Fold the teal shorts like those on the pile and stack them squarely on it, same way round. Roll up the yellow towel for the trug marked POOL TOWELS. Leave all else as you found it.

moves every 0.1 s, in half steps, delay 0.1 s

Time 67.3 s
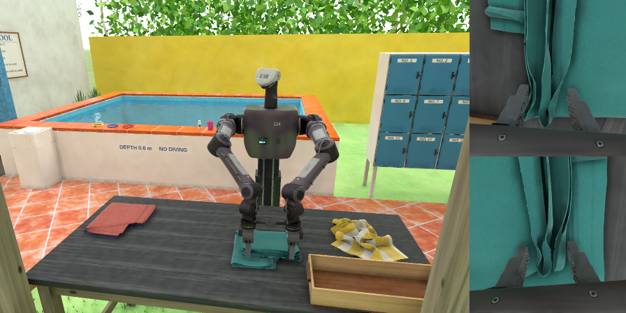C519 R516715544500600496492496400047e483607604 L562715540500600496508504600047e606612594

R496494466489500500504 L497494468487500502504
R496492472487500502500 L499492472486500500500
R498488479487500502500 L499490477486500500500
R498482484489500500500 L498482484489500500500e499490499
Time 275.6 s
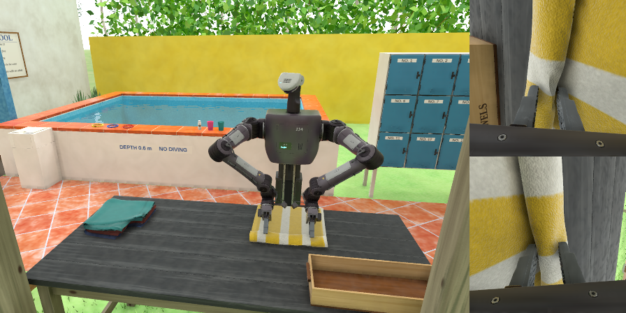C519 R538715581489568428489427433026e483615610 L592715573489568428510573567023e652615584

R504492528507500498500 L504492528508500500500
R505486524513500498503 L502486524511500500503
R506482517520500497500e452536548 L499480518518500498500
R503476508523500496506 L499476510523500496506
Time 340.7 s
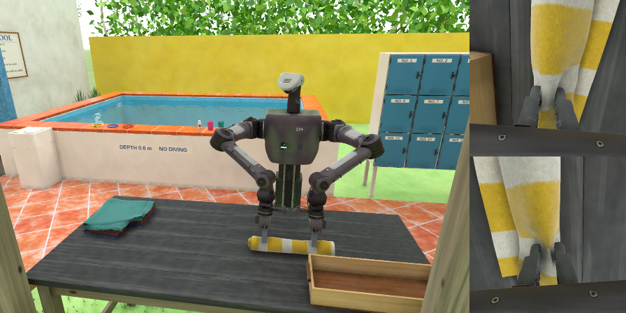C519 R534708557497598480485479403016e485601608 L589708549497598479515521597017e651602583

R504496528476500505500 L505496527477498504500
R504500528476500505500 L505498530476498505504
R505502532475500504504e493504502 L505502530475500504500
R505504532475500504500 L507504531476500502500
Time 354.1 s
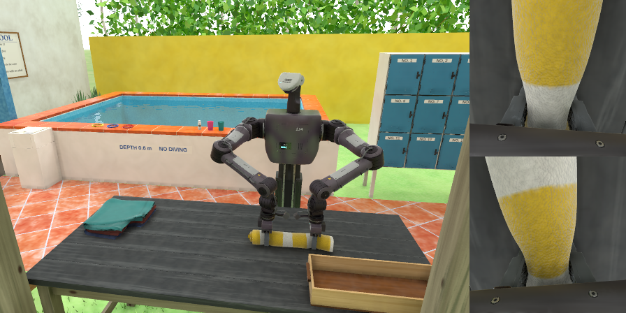C519 R539719571500600500485500401040e485617610 L592719564500600500516500599039e655616585

R497502503501500501497 L503500503501500499497
hold
R497504503500500500497 L501502501500500500497
hold
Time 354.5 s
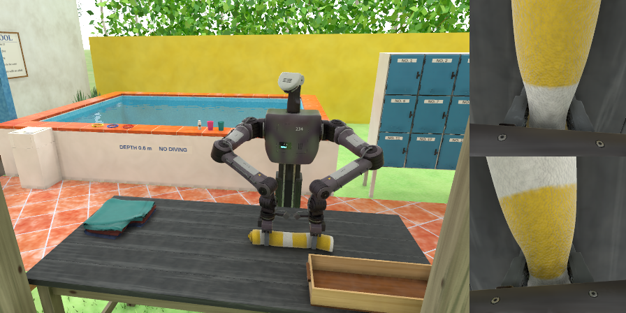C519 R539719571500600500485500401038e485616609 L592719564500600500516500599037e655616584

R497502503500500500497 L501500501499500499497
hold
R496504502501500501497 L501502501500500500497
hold
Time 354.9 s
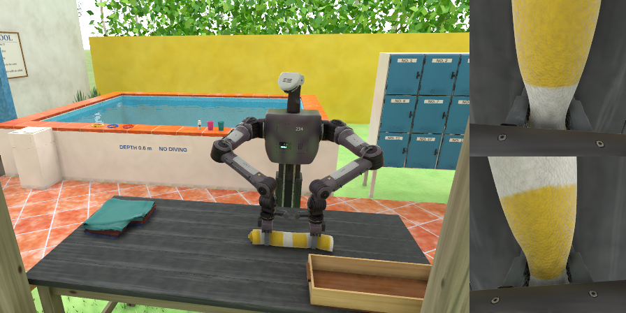C519 R539719571501600500485500401036e485616610 L592719564500600499516501599035e655616584

R499504501499502501497 L503502503501498499497
hold
R496504502500500500497 L503500503500500500497
hold
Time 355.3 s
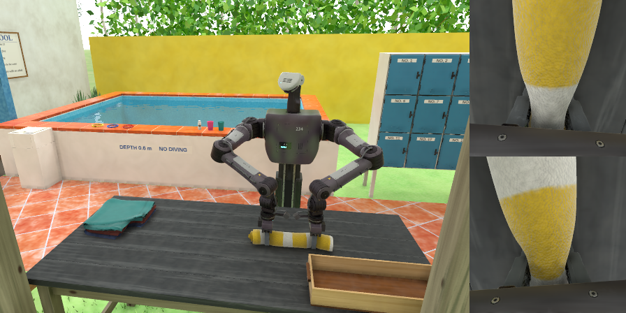C519 R539719571501600500484500401034e485616609 L592719564500600500515500599033e655616584

R496504502501500501497 L501502501500500500497
hold
R496504502499500501497 L501502501501500499497
hold
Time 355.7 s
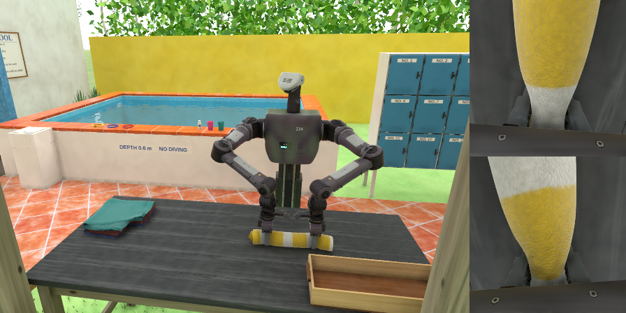C519 R539719571501600500485500401033e485616609 L592719564499600500516500599032e655616585

R494504503500500503497 L503500503499500499497
hold
R496504502500500500497 L503502503500498500497
hold
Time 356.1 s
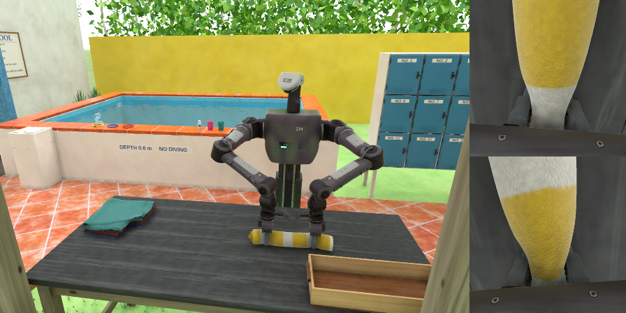C519 R539719571500600500485500401032e485616609 L592719564500600499516501599032e655616585

R496504502501500501497 L501502501501500499500
hold
hold
hold
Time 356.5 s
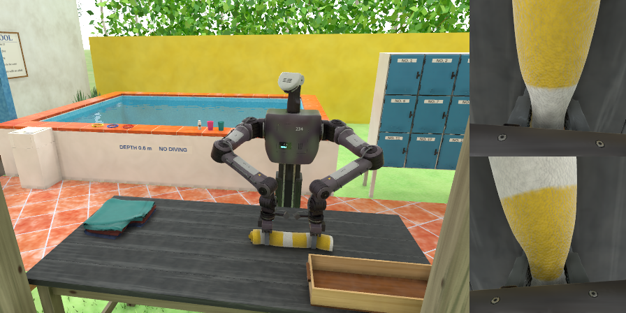C519 R539719571501600501485501401032e485616609 L592719564500600500516500599032e655616584

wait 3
R496494502499502501500 L501492501
R494484500 L501480501
R496474499497500500497 L500472500497498500497
R499468499 L501468499e504480498
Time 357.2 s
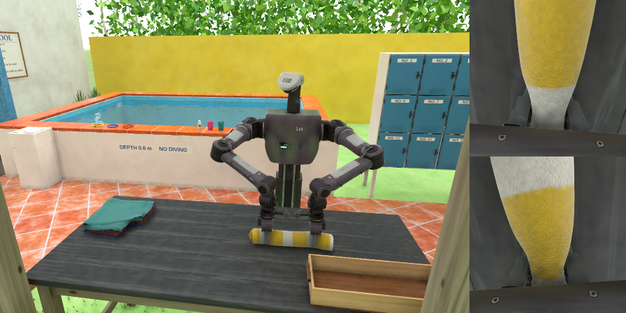C519 R538717571500600500484500401032e484616610 L592717564500600500515500599031e655615584

R499464499497500503497 L501464499497500500500e504478498
R499462499497500503500 L500460497497500500500e501482499
R498458496496500502497 L500460494494500500500e501478499
R498460493494500500500 L500460494494500500500e501476499
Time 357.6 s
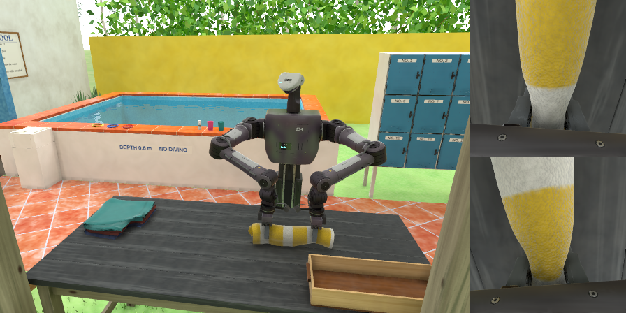C519 R538709570499600498485498401031e483612610 L592709563499600497515503599031e657611584

R497460492494500500497e496476502 L500458492494500500500e506480500
R497458492494500500500 L498458487494500500500
R498458490493500502497 L500460486494500500500
R497460489 L498460484494500500497
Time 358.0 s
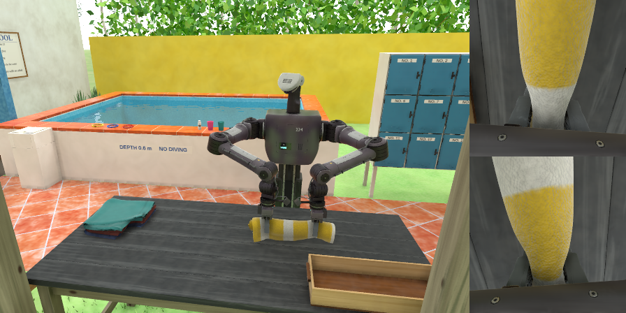C519 R538700567500600493485493401030e481607611 L592700560499600493515507599031e659606585

R497462486496500502497e506470497 L498460482494500500500
R497464486493500502500e507462496 L498464482496500502497e499472501
R498468487494500500497e506470497 L498468484496500502500e496464502
R497470489496500502500 L500470486494500500497
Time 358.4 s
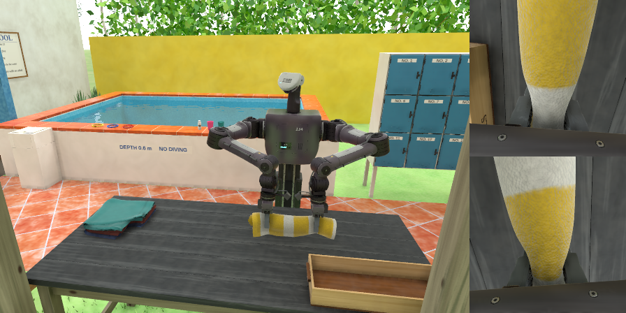C519 R537692564498599489485489402029e481600611 L591692556498599490516511598030e659601585

R497474489496500502497 L498474484494498500500
R498478490 L498480487
R498488496 L500488494497500500500
L501494499
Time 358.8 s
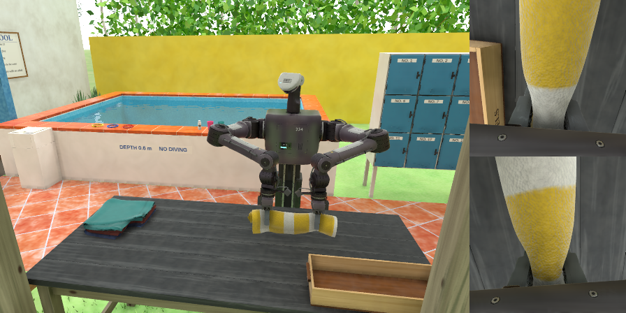C519 R537687561498599487485487402029e481597611 L591687553498599487515513598030e658597585

R500498503499500501497
hold
hold
hold
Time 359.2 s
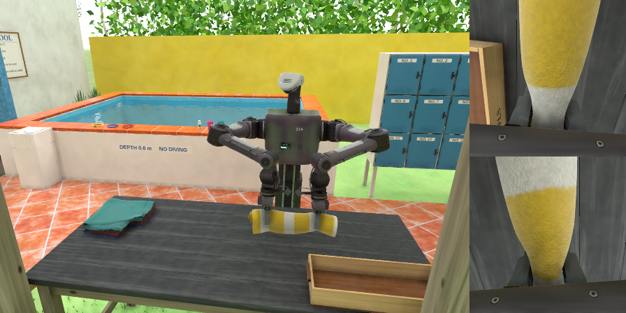C519 R537687561498599487485486402029e481597611 L591687553498599486515514598030e659596585

hold
hold
hold
hold
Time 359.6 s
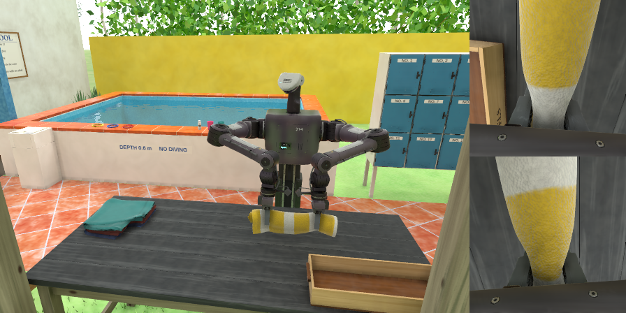C519 R537687561498599487485486402029e481597611 L591687553498599486515514598030e659597585

hold
B502506502
B505517505
R503498500500500500500 B508529508
B511540511
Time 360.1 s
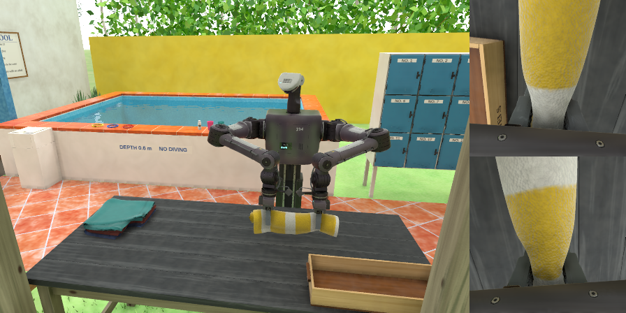C519 R539687560498599486485486402029e485597609 L593687552499599486515514598030e662597584

B514549514
B515555516
B515557516
R496498504 B515556515
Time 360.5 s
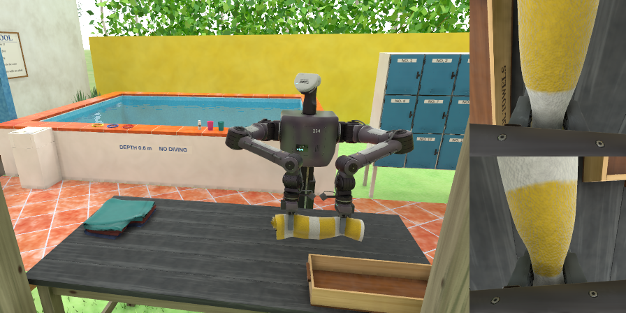C519 R565687549499599487490487401029e507597596 L619687543499599486511514598030e686597579

B515552514
R496498504500500500497 B513545513
B510537511
B507526508
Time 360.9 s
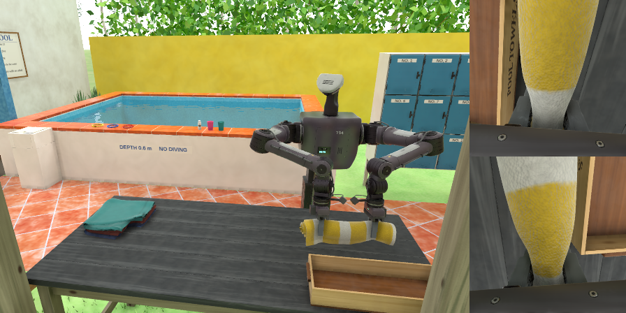C519 R594687539499599487494487401028e533597584 L648687535499599486506514599030e712596574

B504514504
hold
hold
hold
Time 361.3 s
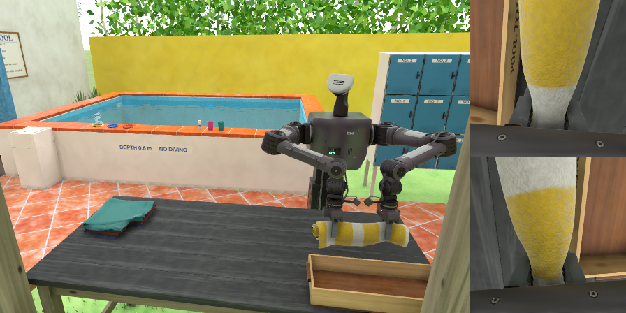C519 R603687536499599487495487401028e541597580 L657687533499599486505514599030e721596573

hold
hold
hold
hold
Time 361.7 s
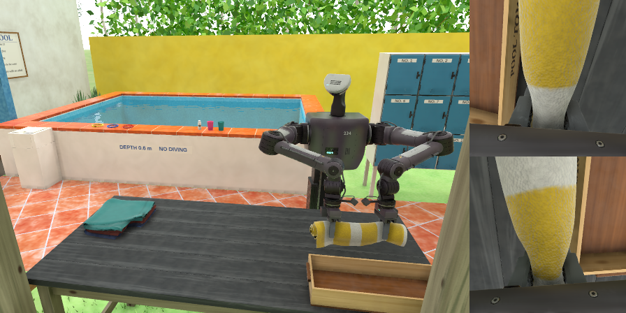C519 R602687536500599487495487401028e541597580 L656687533499599486505514599030e720597573

hold
hold
hold
hold
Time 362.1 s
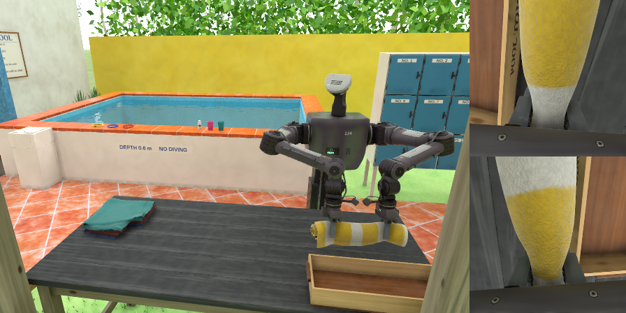C519 R602687536500599487495487401028e541597580 L657687533499599486505514599030e721597573

hold
R503500491 L501500490
R502500480497502500500 L502500477497502500500
R502500472 L503500467
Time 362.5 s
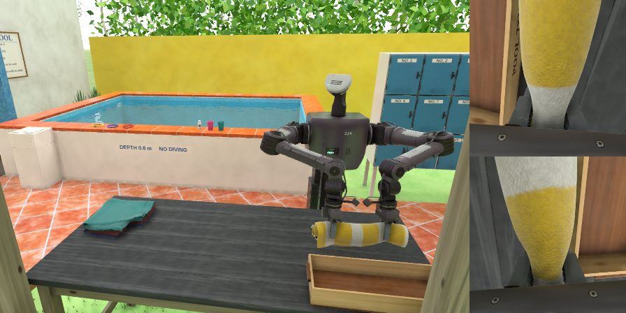C519 R603687534500599486495486401028e542597580 L657687531499599486505514599030e720597573

R500500467497502500500 L503500462497502500500
R502502463497504500500 L501502458497502500500
R503502462496504502500 L503502453497504500500
R503500459 L504500452497504500500
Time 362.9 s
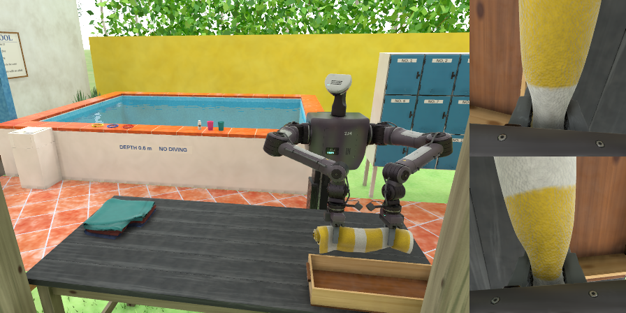C519 R603688526499599485492485401028e545598578 L657688522499599484508516598030e718597571

R504500455496502502500 L505500450496502502500
R503500453494504500500 L505500447496502502500
R503500453494504500500 L504502446497504500500
R501502455496504502500 L502500448496504499500
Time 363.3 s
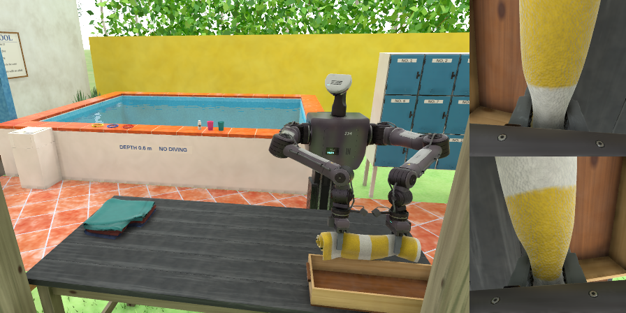C519 R604688516498598482490482402028e551599575 L658689510498598482510518598030e714598570

R503502456497504500500 L502500448494502500500e466504490
R503500456496504499500 L503500450496502502497e463504490
R503500459494504500497 L504500452496504502500e460506490
R502500463496504502500 L504500457
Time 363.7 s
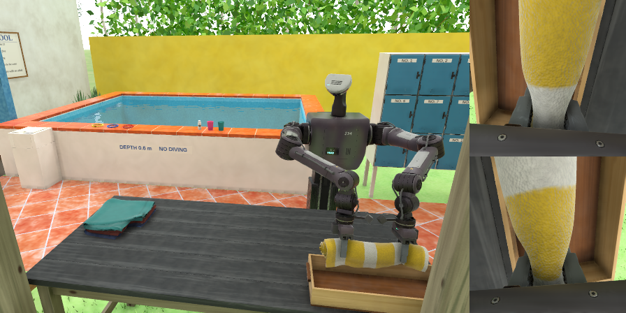C519 R605689505498598480487480403028e558600573 L658689498497598480513520597030e707599568

R500500467 L503498462496502499500
R501500473496502502500 L503500467
R501500479 L502500474497502500500
R500498489497502500500 L501498487
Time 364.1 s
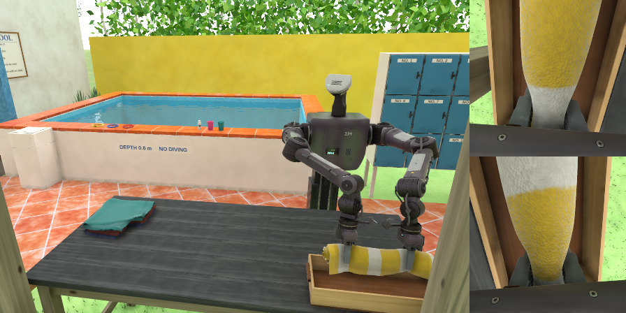C519 R605690498497598478486478403028e565602572 L659690489497598479515522597030e700600566

hold
L502496504499500501497
hold
hold
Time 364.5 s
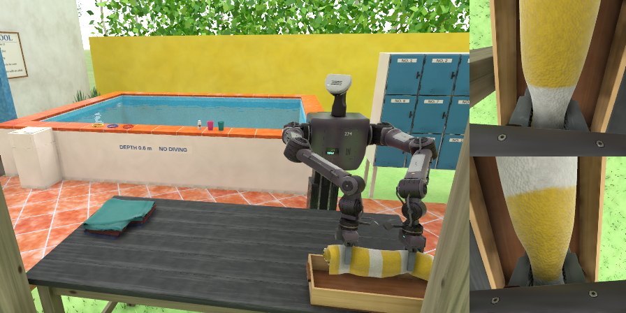C519 R606690497497597478486478404028e567602571 L659690488496597478515522596029e698601566

hold
hold
hold
hold
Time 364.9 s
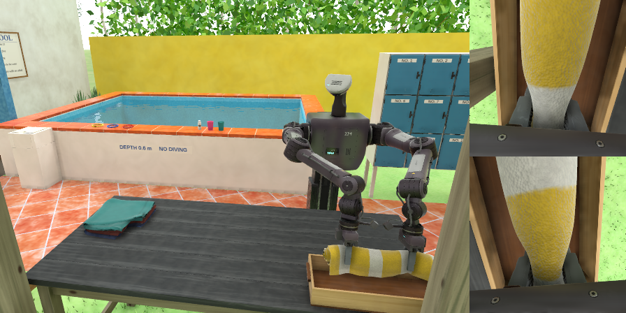C519 R605690496497597478486478404028e567602571 L659690488496597478515522596029e698601566

hold
hold
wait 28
R497506503 L500506503
R496512504 L499512504
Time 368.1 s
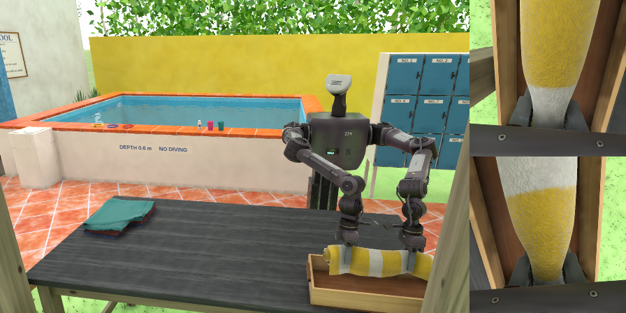C519 R605690497497597478486478404028e567602571 L659690488496597478515522596029e699601566

R496518504 L499518504
R496520504 L499520504
R496522504 L499522507
R496524504e514512497 L499524504
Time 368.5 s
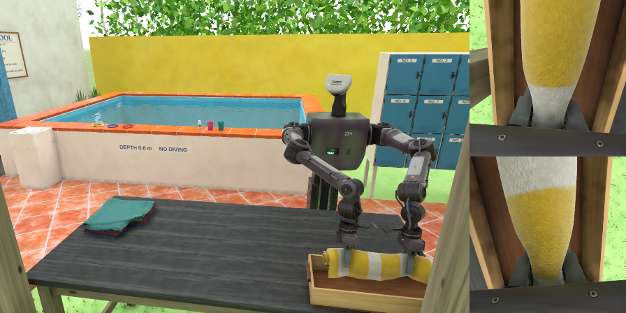C519 R605694497497597478486478404028e567604571 L659694488496597478515522596029e698603566

R496526504 L499526504
R499526504 L500528506
R499528504 L500528506
R499530504 L499530504
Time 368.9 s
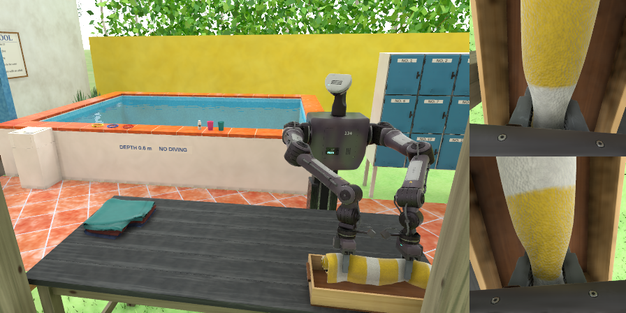C519 R605700497497597478485478404028e568607571 L658700488496597478515522596029e696607566

R497530503 L500528503
R497528503 L500528503
R499526499 L500528500
R497528497 L501528499
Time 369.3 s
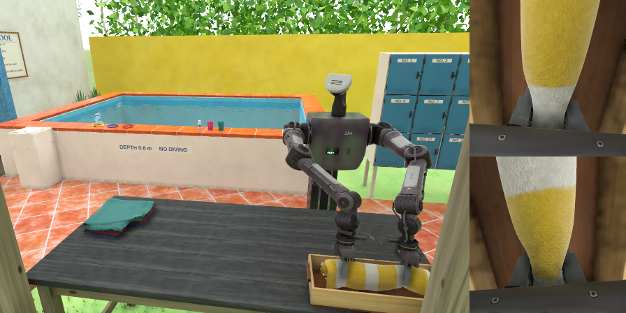C519 R604707497497598478485478404028e570611571 L658707488496597478515522596029e694611566

R498526496 L501524496
R498522496 L500522494
R497520494 L500520494
R494518495 L500518497
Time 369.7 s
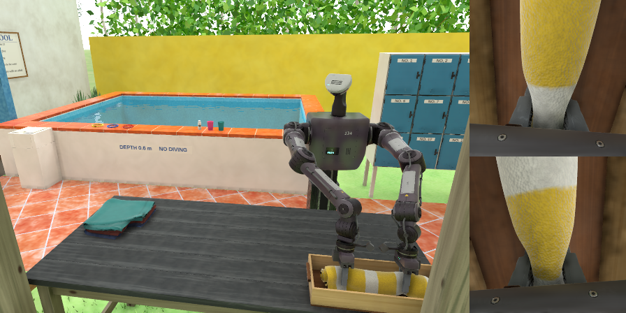C519 R604713495497598478486478404028e574616572 L658713486496597478515522596029e688616566

R496514496 L500514497499498499500
R497510494 L500510497
L500502500
hold
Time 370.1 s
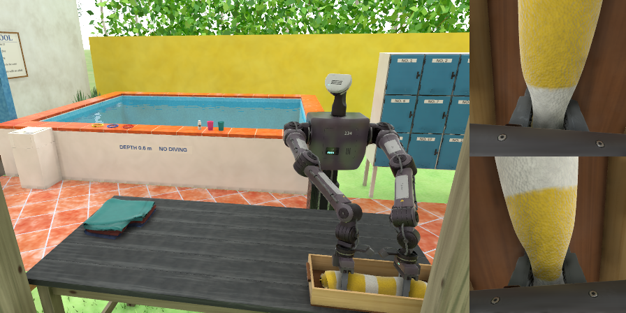C519 R604717493497597478485478404028e580619572 L657717484496597478515522596029e680621567

hold
L502500507500500500500
hold
R497500506500502500517 L502498507500500500516
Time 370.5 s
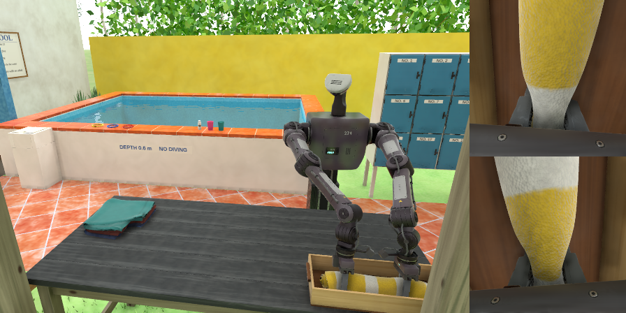C519 R604717492497597478486478404028e580620572 L657717484496597478515522596029e679622568

R497498506 L503496508
R499498507500500500531 L503496508500500500530
R497496509 L503494508
R499494510499500501532 L500492511500500500534
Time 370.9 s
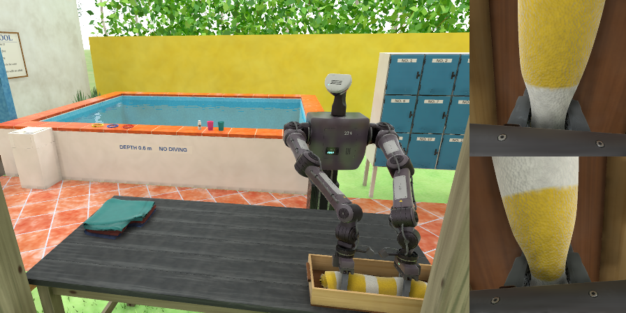C519 R604717493497598478485478404042e580620572 L658717484496598478515522596040e679621568

R500490508 L500490511
R502492510500500500519 L502492513499500499521
R499492507 L502492513
R500494508500500500516 L503492511500500500516
